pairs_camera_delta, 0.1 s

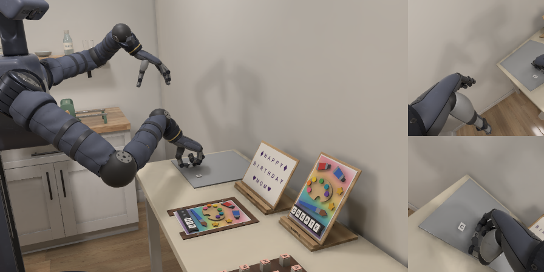R -46 114 1310, 4 96 29, 94 -13 33, 5, tips 18 32 106, 18 61 108, 6 43 70, -10 40 62, -21 39 56. L -200 -210 1457, 3 96 29, -95 12 -28, 96, tips 15 12 123, 21 -106 124, 4 -106 125, -13 -107 122, -28 -104 102. Camera 495, -4 -96 -29

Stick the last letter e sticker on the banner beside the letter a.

R: position x=+0 y=-8 z=-12 grip=-5 thumb thumb_x=+1 thumb_y=+7 thumb_z=-3 index index_x=+1 index_y=-7 index_z=-3 middle middle_x=+0 middle_y=+0 middle_z=-3 ring ring_x=+0 ring_y=+0 ring_z=-3 little little_x=+0 little_y=+0 little_z=-2 | L: position x=+0 y=+0 z=+0
